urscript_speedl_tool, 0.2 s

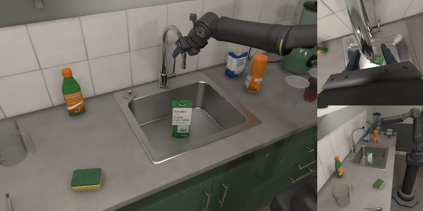R 99 463 948, -29 74 61, 90 0 43, 63. Camera 732, 0 62 79, 100 0 0

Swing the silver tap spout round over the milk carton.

speedl(in_tool([0.000, 0.000, 0.000, 0.03, 0.00, -0.03]), a=5)
rq_move(81)
